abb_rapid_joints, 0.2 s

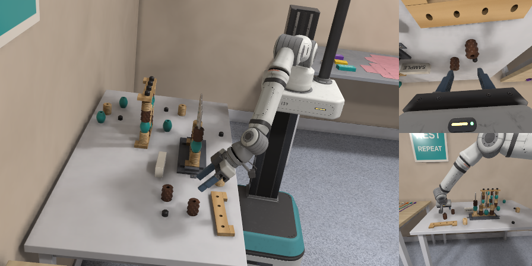R joints 17 70 64 119 -43 -71, 737 -340 113, 11 -66 -75, 98 17 -1, 57. Torso joints 602. Base. Camera 1951 -324 916, -89 -3 -46, -10 99 12
MoveAbsJ [16.5,70.1,64.3,118.6,-43.0,-70.6], vmax, fine, tool0;
g_MoveTo 57.0;
Set_torso [601.8];
Set_base [0.0,0.0,0.0];

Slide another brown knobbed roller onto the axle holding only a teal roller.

MoveAbsJ [16.4,72.9,58.3,121.3,-44.0,-74.7], vmax, fine, tool0;
